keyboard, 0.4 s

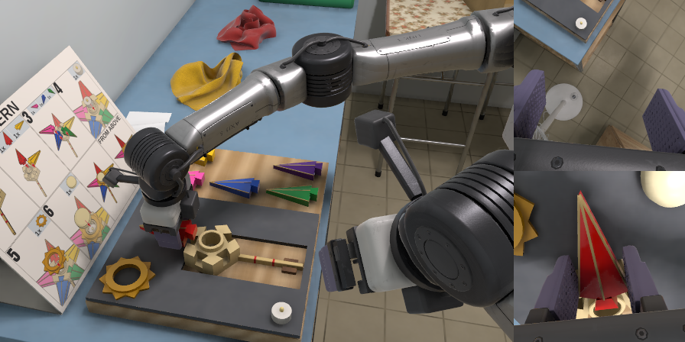R -141 631 615, 3 99 14, 20 -15 97, 44. L 118 364 315, -12 82 56, 98 0 22, 94. Base. Camera 713, 0 63 77, 100 0 0

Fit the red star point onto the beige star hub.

R> f1 x10
